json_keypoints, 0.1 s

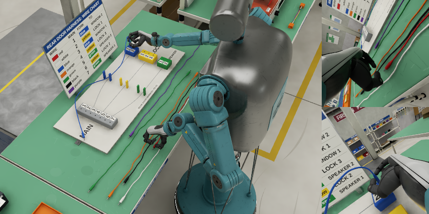R 688 -233 67, 63 71 -32, 75 -66 1, 6, tips 18 31 107, 19 60 108, 7 45 65. L 256 255 32, 3 36 -93, -100 -3 -4, 6, tips 18 -32 106, 18 -62 108, 6 -44 74. Base. Camera -252 1070 1443, 32 -56 -77, -87 -49 -1
{"right": {"points": [612.6, -318.0, 105.1, 678.1, -224.2, 66.6, 697.5, -241.3, 66.9], "thumb": [18.0, 31.4, 107.1], "index": [18.7, 60.0, 108.1], "middle": [6.6, 44.6, 64.6]}, "left": {"points": [252.3, 212.7, 144.5, 242.6, 255.1, 31.9, 268.9, 255.8, 33.0], "thumb": [17.6, -31.6, 106.3], "index": [18.2, -62.1, 107.8], "middle": [6.3, -43.7, 74.0]}, "base": [0.0, 0.0, 0.000]}

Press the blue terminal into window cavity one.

{"right": {"points": [613.2, -318.8, 110.2, 677.2, -225.2, 68.7, 697.4, -242.8, 68.9], "thumb": [17.0, 32.4, 106.1], "index": [17.7, 62.0, 108.1], "middle": [6.6, 44.6, 70.6]}, "left": {"points": [252.3, 212.8, 144.3, 242.7, 255.2, 31.7, 269.0, 255.9, 32.8], "thumb": [17.7, -31.4, 106.3], "middle": [6.3, -43.8, 74.2]}, "base": [0.1, 0.0, 0.000]}
